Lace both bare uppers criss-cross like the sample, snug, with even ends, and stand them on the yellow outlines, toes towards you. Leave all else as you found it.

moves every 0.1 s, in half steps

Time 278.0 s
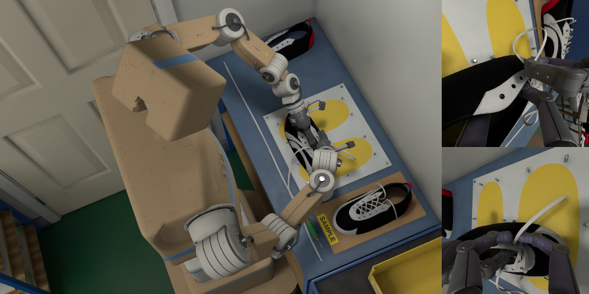C565 R535902428513581557534550420010t500486630i500512630e491845340 L525905429538570439510432427000t500503647i500492648e460816487

Rt500496501i500506501
Rt500499500i500502500
hold
R499496497
hold
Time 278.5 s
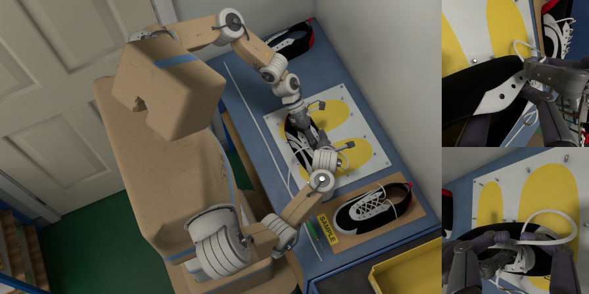C565 R535902428513581557534550420016t500483630i500516631e491845340 L525905429538570439509432428000t500503647i500492648e460816487

R500490493501500498500
R499484486503496495500
R500478477505492489500
R499472471505490484500e482516472
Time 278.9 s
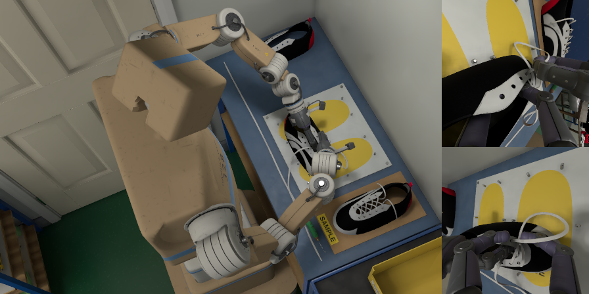C565 R536899425515579559539550423016t500483630i500516631e490847337 L525905429538570439509432428000t500503647i500492648e460816487

R500464465507486476500t500491500i500509500e475520464
R500456458510480469500
R499462455513472459500t500493501
R498478457517468454500t500498500
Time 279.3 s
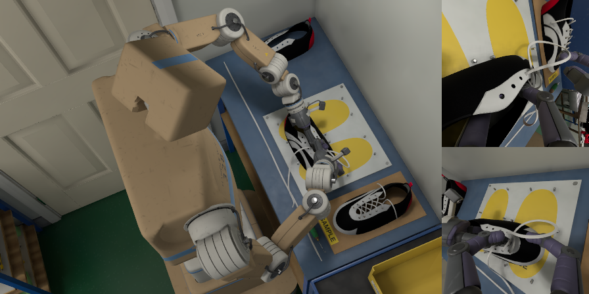C565 R536891418523570567562542434033t500475630i500524631e485851326 L525905429538570439509432428000t500503647i500492648e460816487

R497508463520462444500
R495542469524456435500
R493560477521460438500 L498498499
R496554488514474457500
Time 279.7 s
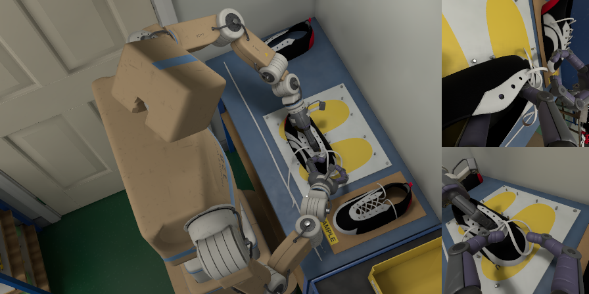C565 R535899413527549583590518460034t500475630i500525631e483852311 L525905429538570439510432427000t500503647i500492648e460816487

R495538504507486476500
R498522515
R497508517
hold
